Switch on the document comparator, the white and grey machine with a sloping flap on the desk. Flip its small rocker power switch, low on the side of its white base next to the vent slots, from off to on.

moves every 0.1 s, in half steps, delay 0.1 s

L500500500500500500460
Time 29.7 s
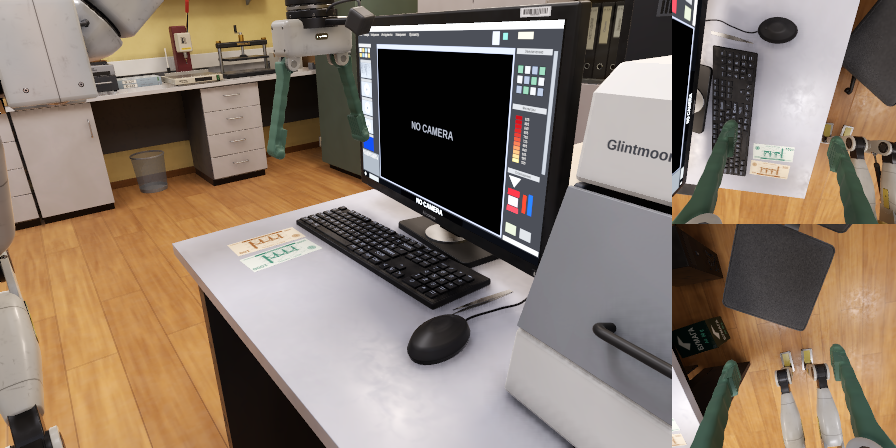C522 R395550331500600500415500447124e324455315 L495542427500600500415500447124e456447488

L514504492496500498460
L534510478492502496460
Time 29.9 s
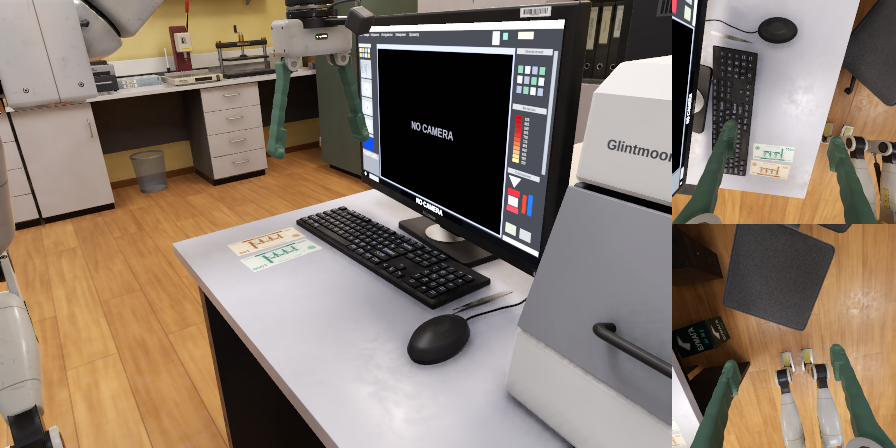C522 R395550331500600500415500447124e324455315 L496543427501600499415500447115e457448488

L554516465486502492460
L573522453482504490460
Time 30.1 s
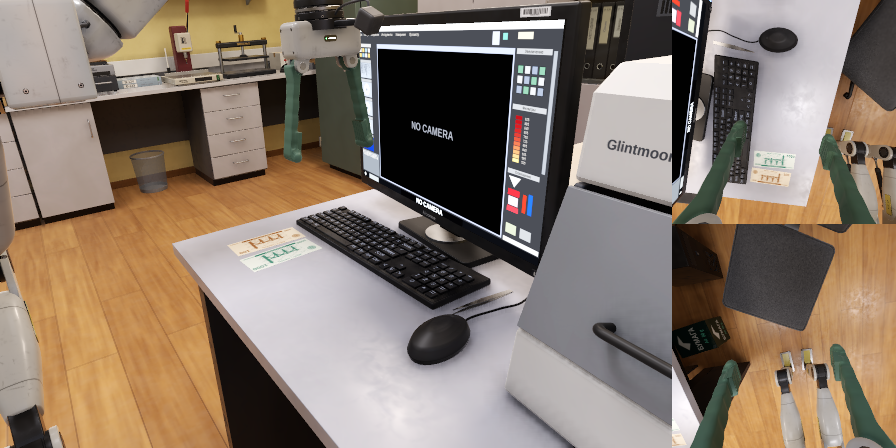C522 R395550331500600500415500447124e324455315 L502544423503600494414500448088e459450488

L579526447480504488460
L581530447478504488460
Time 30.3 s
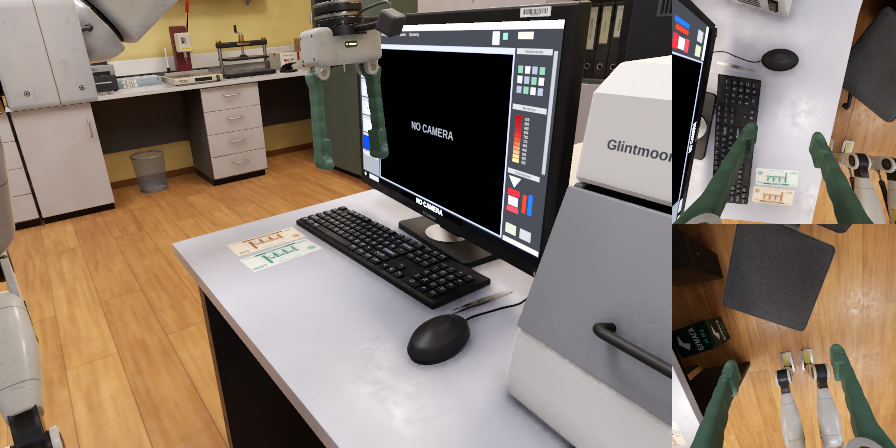C522 R395550331500600500415500447124e324455315 L511547417507599487414499450059e463454487

L579530445476504488460
L579532445478504486460
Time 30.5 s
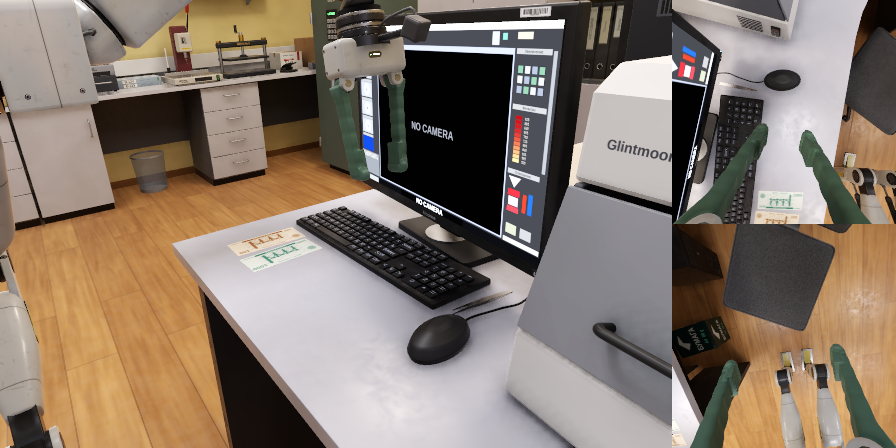C522 R395550331500600500415500447124e324455315 L519550411510597479413498451031e467460486

L577534443478502486469
L575538443478502486500
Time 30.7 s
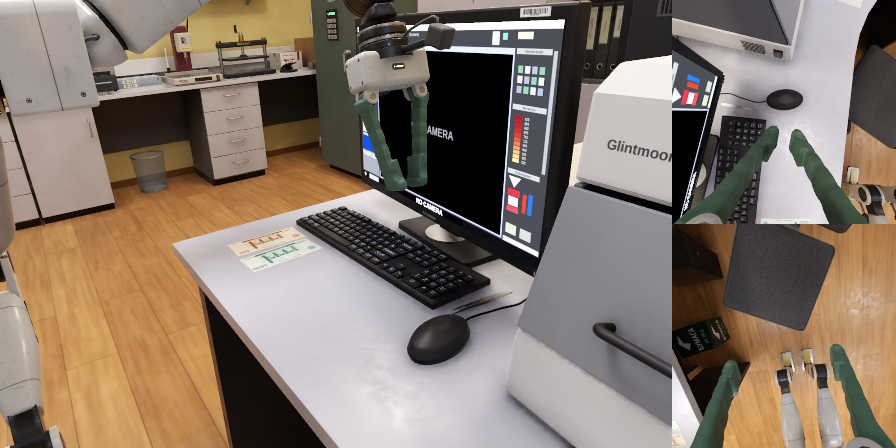C522 R395550331500600500415500447124e324455315 L528554405514595471412499452002e471465485

L571542441476504486500
L567546441476504486500e530554492
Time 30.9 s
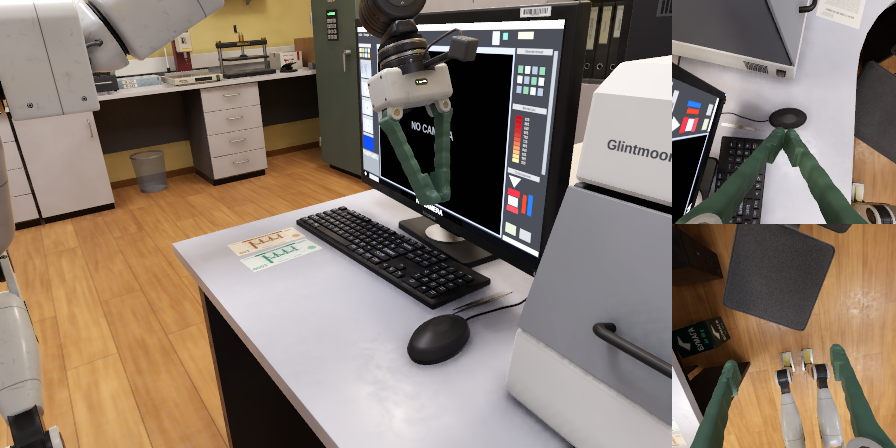C522 R395550331500600500415500447124e324455315 L535559399518591463411499454000e475471484

L557548447478504488500
L545548453482502488500
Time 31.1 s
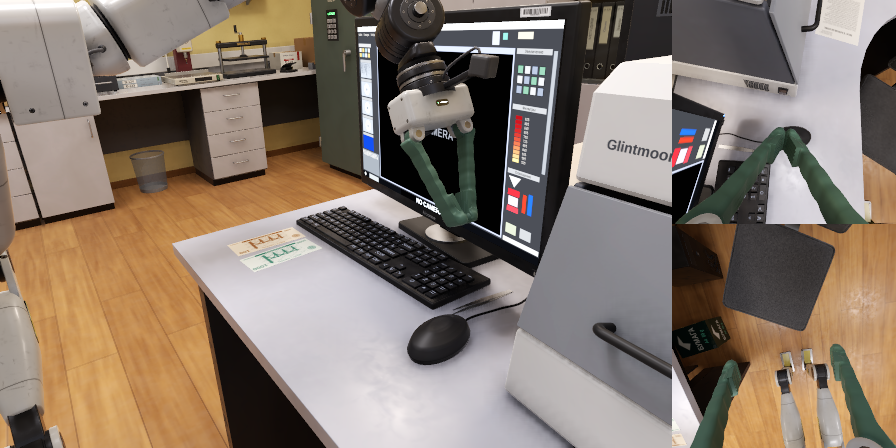C522 R395550331500600500415500447124e324455315 L542564393521587456411499455000e478476482

L532542460484502490500
L520532470488502494500
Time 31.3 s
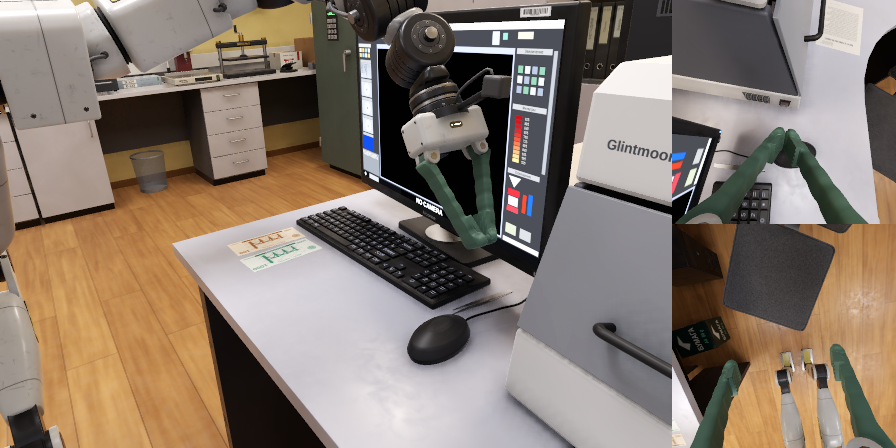C522 R395550331500600500415500447124e324455315 L546569389524584452410500456000e480480481

L510518482492502496500
hold
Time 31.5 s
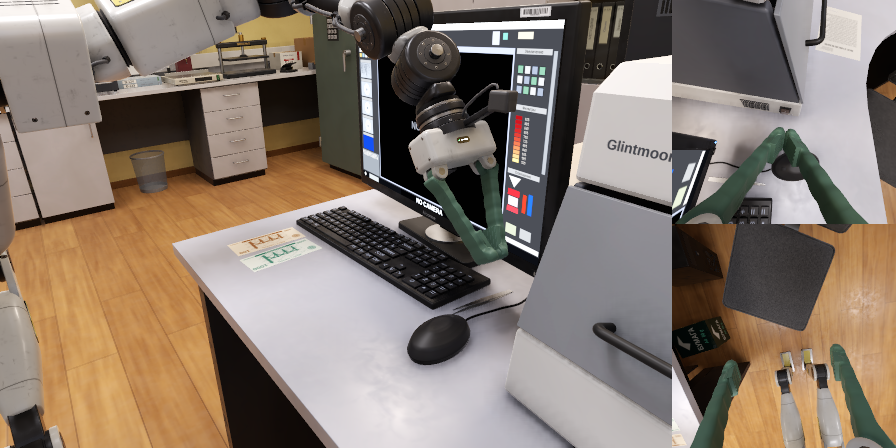C522 R395550331500600500415500447124e324455315 L547572387524583449410500456000e481483481

L500500498
hold
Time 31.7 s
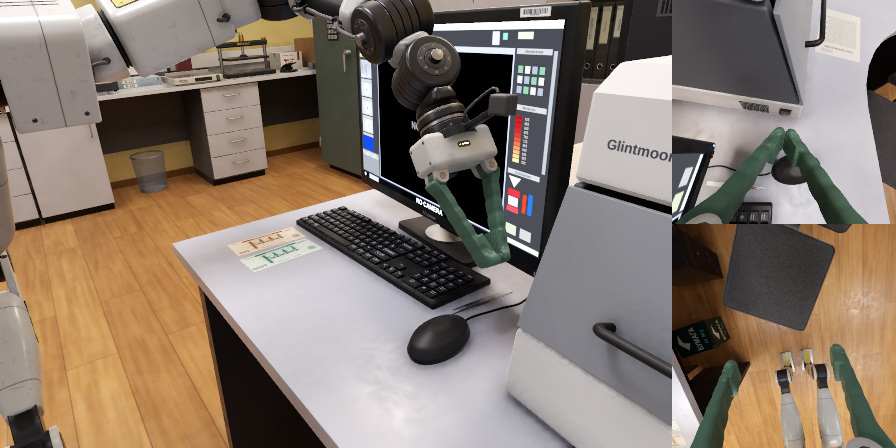C522 R395550331500600500415500447124e324455315 L547571387525582449410500456000e481483481

hold
L502518496
L504544488
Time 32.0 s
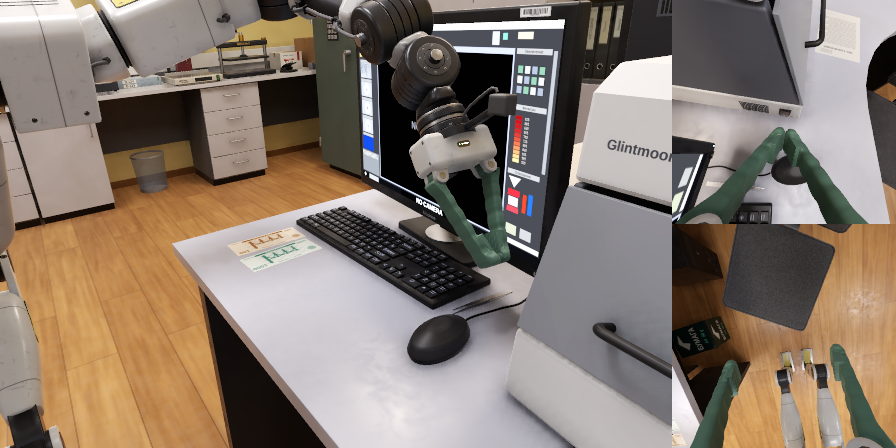C522 R395550331500600500415500447124e324455315 L547572386525582448410500456000e481484481

L508562482500498500500e514512466
L512572478e517514456
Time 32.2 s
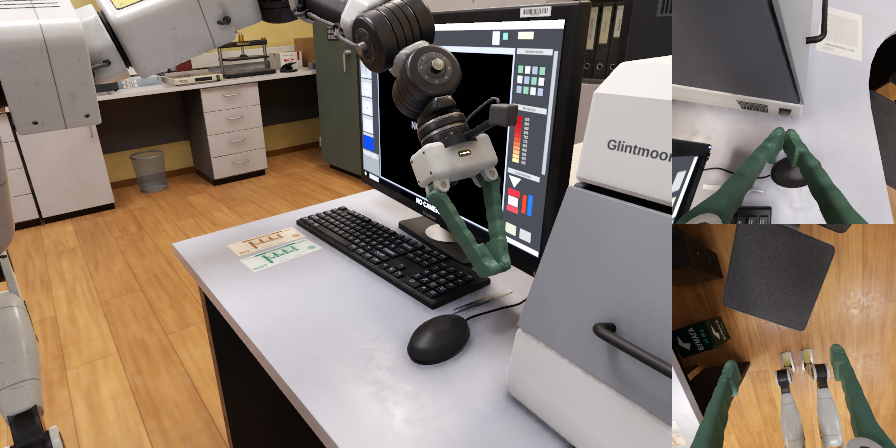C522 R395550331500600500415500447124e324455315 L548578385525582449410500456000e483485477

L512566474e517516454
L514552472498498498500e515514454
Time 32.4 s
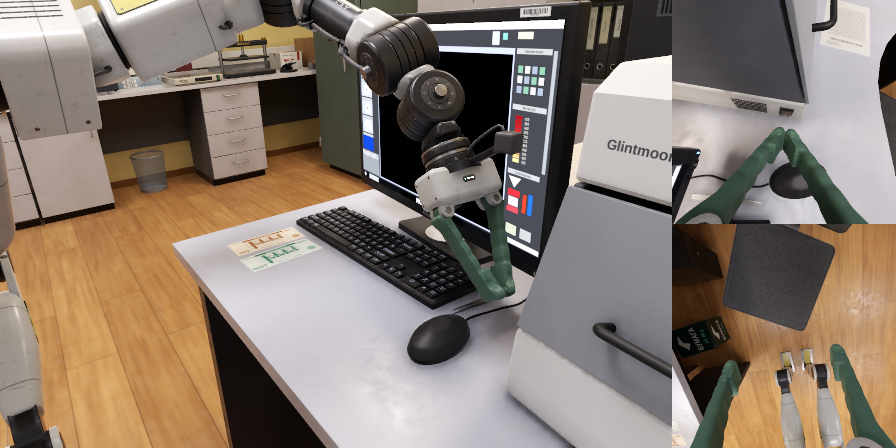C522 R395550331500600500415500447124e324455315 L549586382525582449410500456000e485487471

L512534474e510510462
L508518480498500500500e506508476
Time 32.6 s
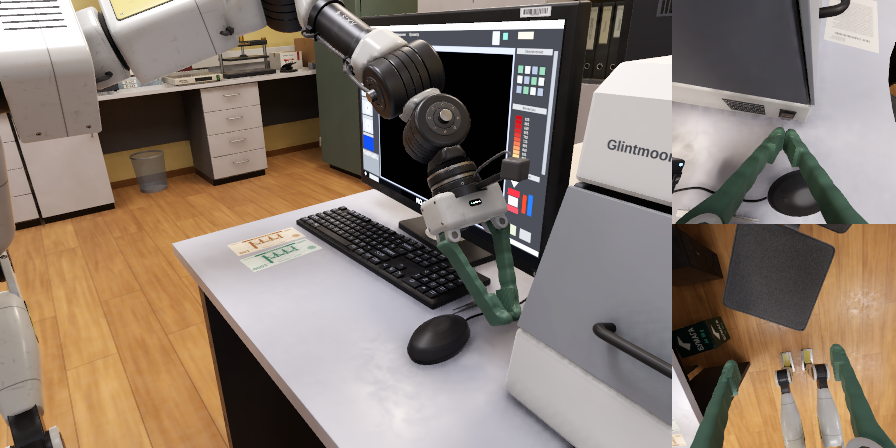C522 R395550331500600500415500447124e324455315 L551591379526582449411500455000e486488467

L506502484
L504498490
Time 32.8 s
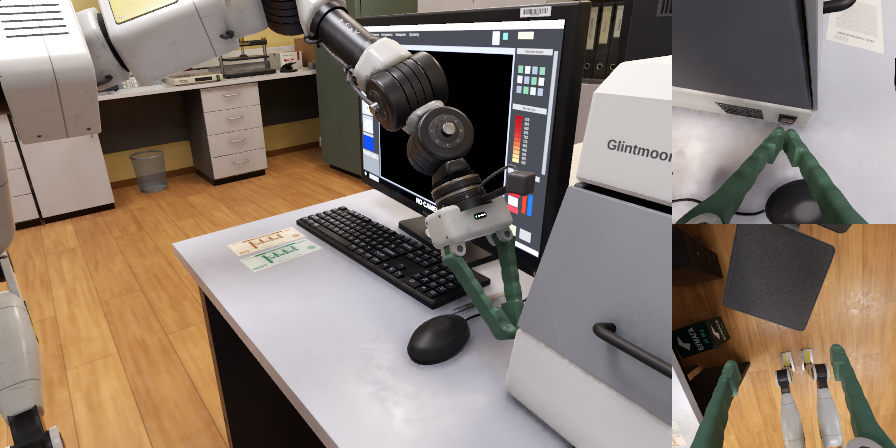C522 R395550331500600500415500447124e324455315 L551592377526582448411500455000e487488465

L504496494
L504498494
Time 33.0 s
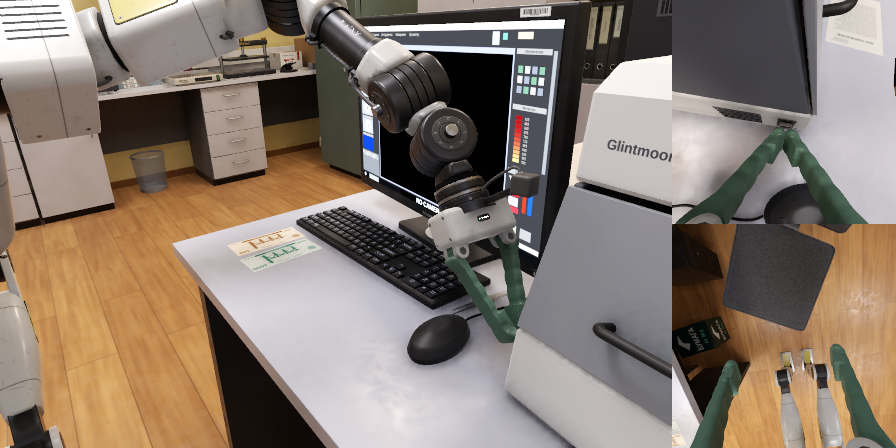C522 R395550331500600500415500447124e324455315 L552592376525582448411500455000e487488464

L504498492
L504498490
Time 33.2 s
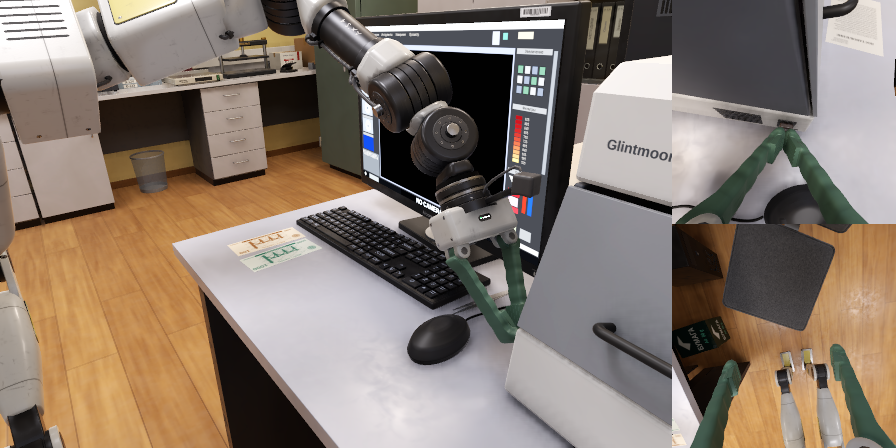C522 R395550331500600500415500447124e324455315 L552592376525582448411500455000e487488463

L506498490
L504498492
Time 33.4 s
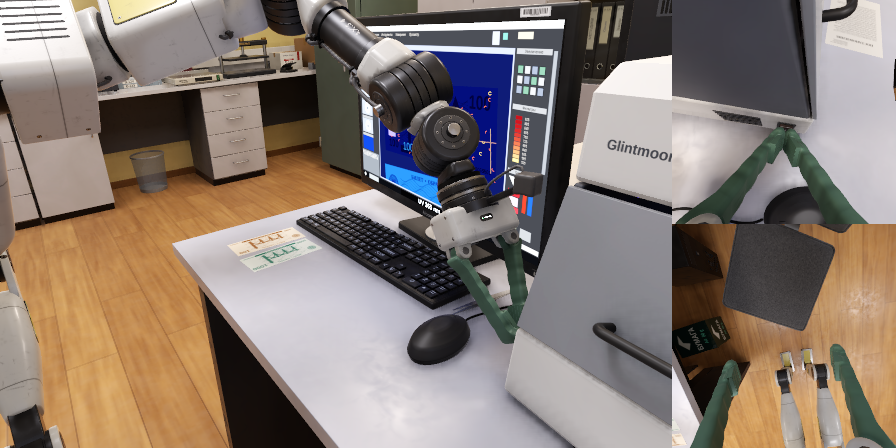C522 R395550331500600500415500447124e324455315 L552592376525582448411500455000e487488463

L506498490
hold
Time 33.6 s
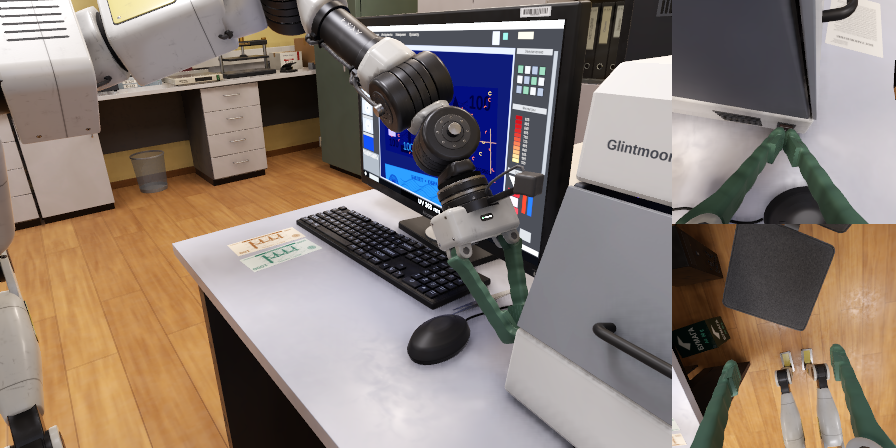C522 R394550331500600500415500447124e324455315 L552592376525582449411500455000e487488463

hold
L500490504
L492482516500500498540
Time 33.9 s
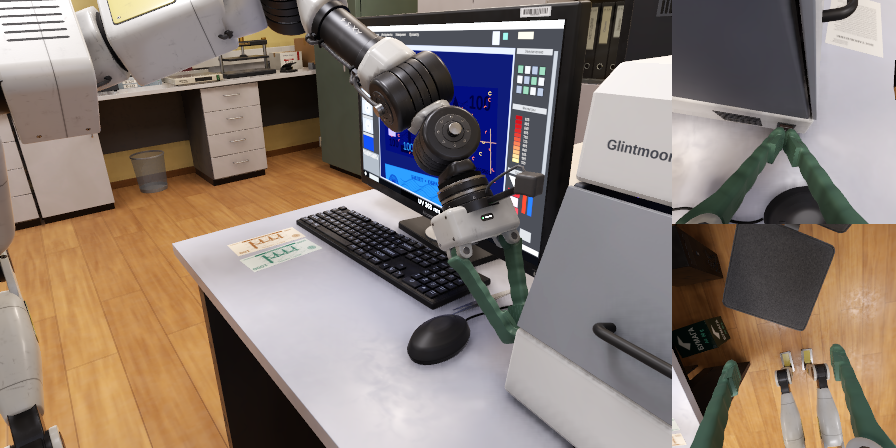C522 R395550331500600500415500447124e324455315 L552591376525582448411500455000e487488464

L480474534500500500540e489500556
L473464542500500500540e485504570
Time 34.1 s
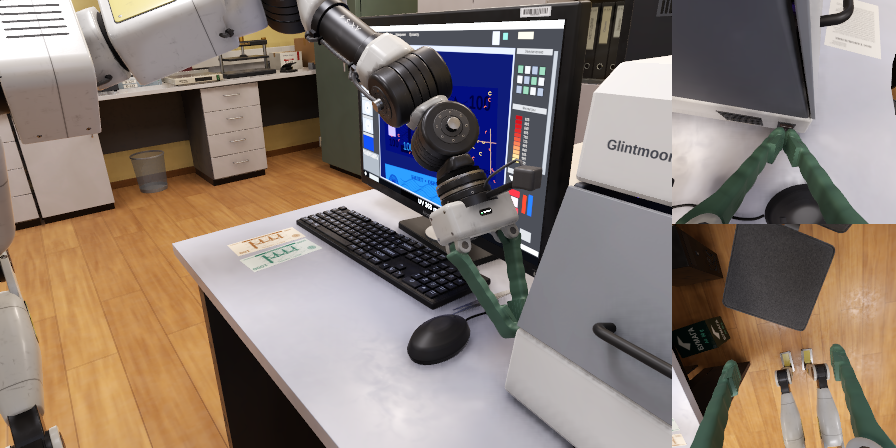C522 R395550331500600500415500447124e324455315 L551589378526582449411500455000e485487469

L474464540500500500540
L476466532500500500540
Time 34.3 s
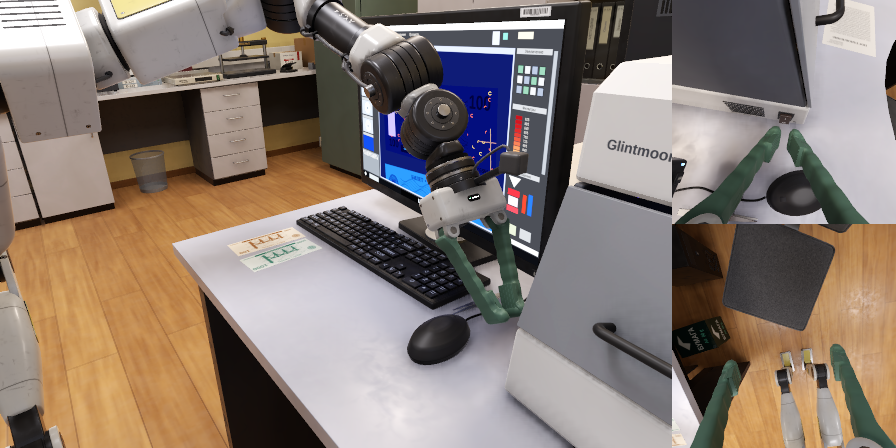C522 R395550331500600500415500447124e324455315 L548585382526581448411500455024e483488477

L478468528500500502540
L480468526502500502540
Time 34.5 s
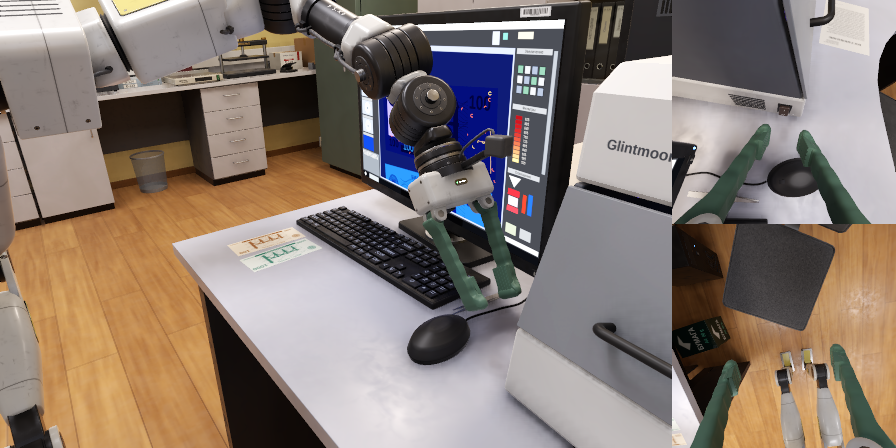C522 R395550331500600500415500447124e324455315 L545581386526581448411500455052e482489483

L478466526502500500540e484494536
L478464524502500500540e482482532
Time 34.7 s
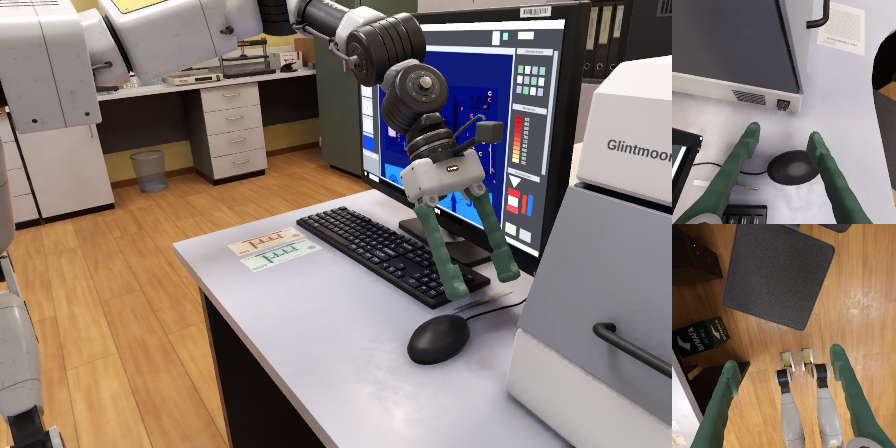C522 R395550331500600500415500447124e324455315 L543577388526582448411500455081e480489487

L478464524500500502536e480466524
L480464524e478454518
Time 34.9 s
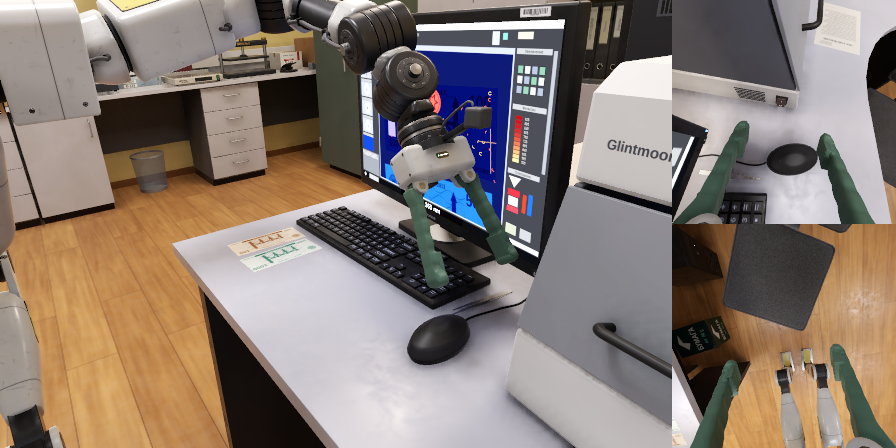C522 R395550331500600500415500447124e324455315 L541573391526581448411500455110e478486490

L480466524e478460518
L484470520
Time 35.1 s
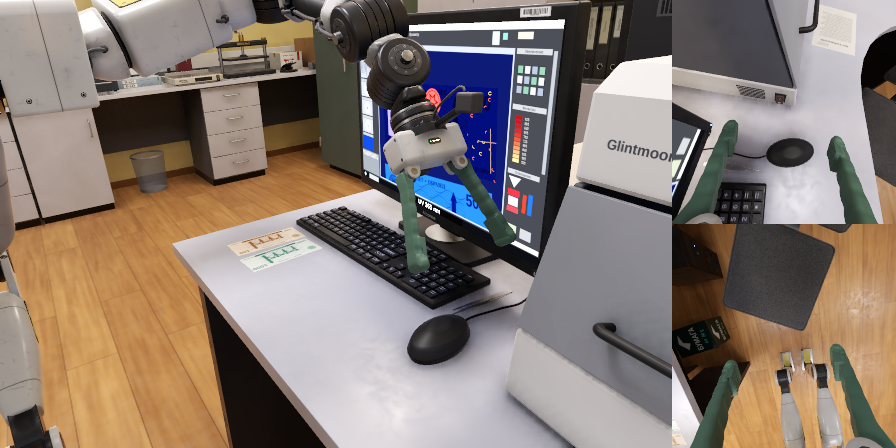C522 R395550331500600500415500447124e324455315 L539569394526582448411500455124e475481492

L490484510
hold
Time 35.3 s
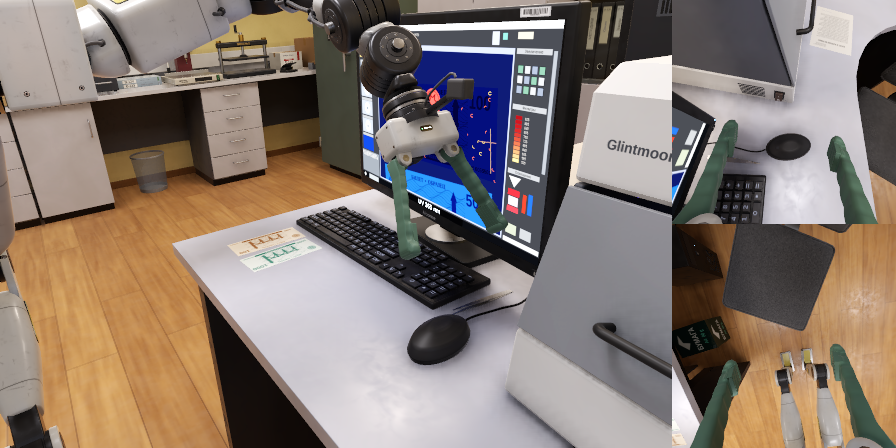C522 R395550331500600500415500447124e324455315 L537566396526581448411500455124e474479494

L500502500
hold
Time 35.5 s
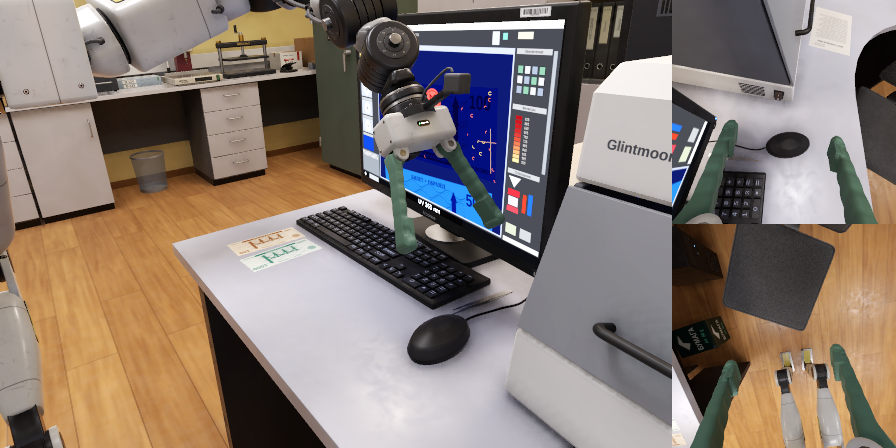C522 R395550331500600500415500447124e324455315 L537566396526582448411500455124e474479494

hold
hold
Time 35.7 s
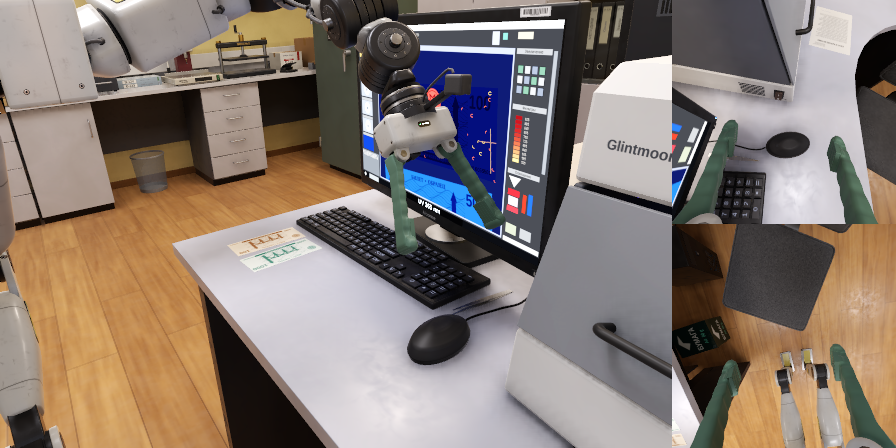C522 R395550331500600500415500447124e324455315 L537566396526582448411499455124e474479494

hold
hold
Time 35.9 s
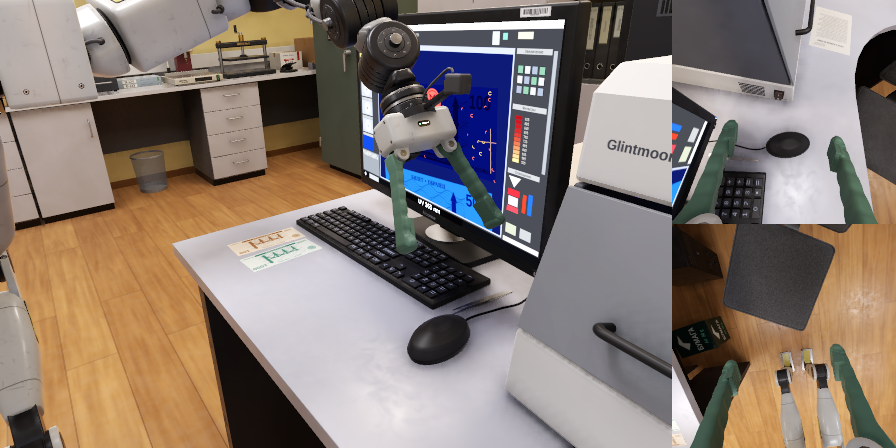C522 R395550331500600500415500447124e324455315 L537566396526582448411499455124e474479494

hold
hold
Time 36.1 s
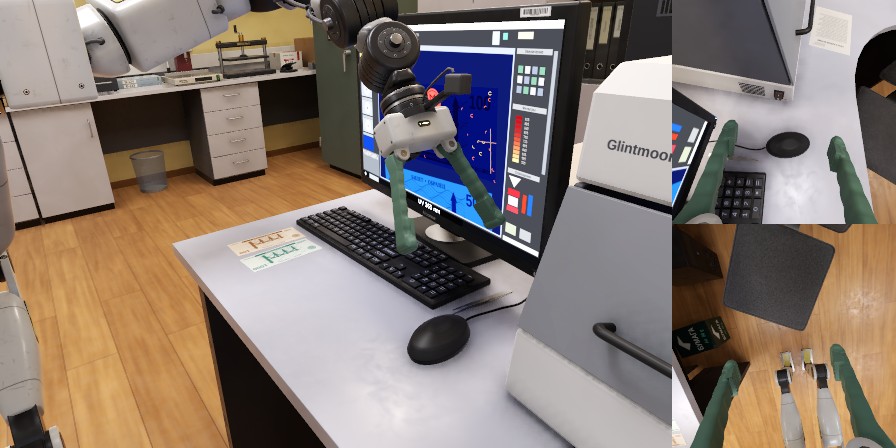C522 R395550331500600500415500447124e324455315 L537566396526582448411499455124e474479494

hold
hold
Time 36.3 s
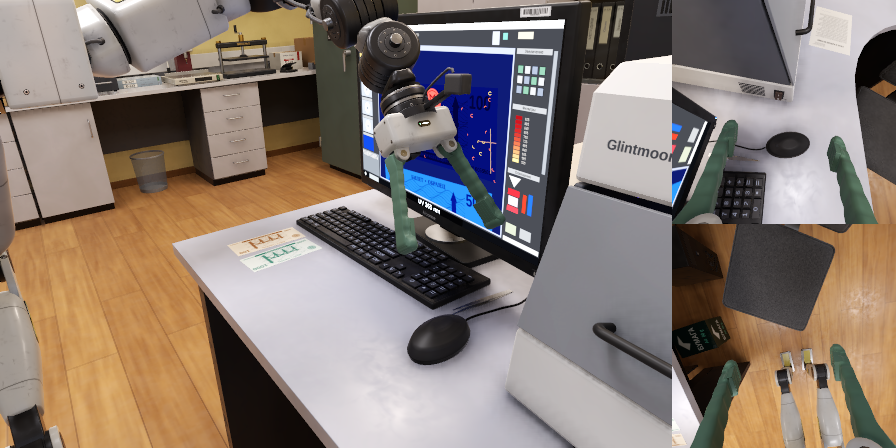C522 R395550331500600500415500447124e324455315 L537566396526582448411499455124e474479494

done
